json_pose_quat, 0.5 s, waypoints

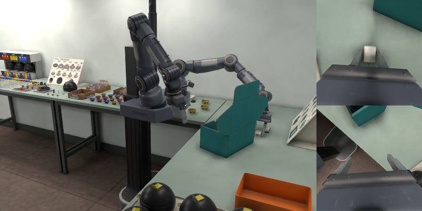R 352 -351 1001, 13 16 -98, 79 -61 0, 108. L 634 137 797, 0 -28 -96, -100 0 1, 42. Base. Camera 958 -1512 1475, -51 81 -30, 85 53 -1
{"right": {"position": [0.352, -0.351, 1.001], "rotation": [0.045, -0.893, -0.437, -0.094], "gripper": 0.108}, "left": {"position": [0.634, 0.137, 0.797], "rotation": [0.102, 0.702, -0.698, 0.098], "gripper": 0.042}, "base": [0.000, 0.000, 0.000]}

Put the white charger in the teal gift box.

{"right": {"rotation": [0.045, -0.893, -0.438, -0.092]}, "left": {"position": [0.634, 0.137, 0.796], "rotation": [0.098, 0.706, -0.694, 0.100], "gripper": 0.033}, "base": [0.000, 0.000, -0.001]}
